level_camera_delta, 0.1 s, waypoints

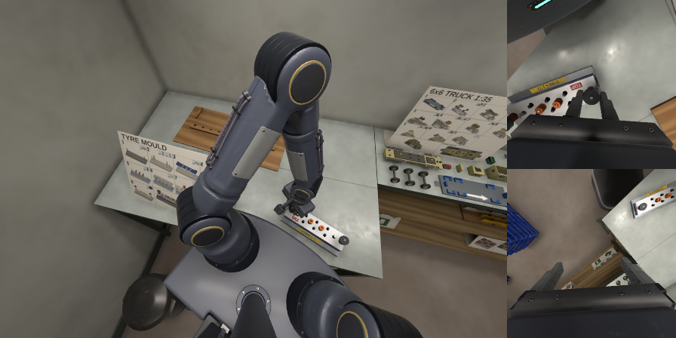R 558 419 -12, 0 100 0, -62 0 78, 110. L 145 712 222, 0 100 0, -51 0 86, 31. Base. Head 35 61. Camera 1577, 0 88 48, 100 0 0

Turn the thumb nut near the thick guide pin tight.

R500500500500500500500 L501500501500550500470 B500500500 E499499
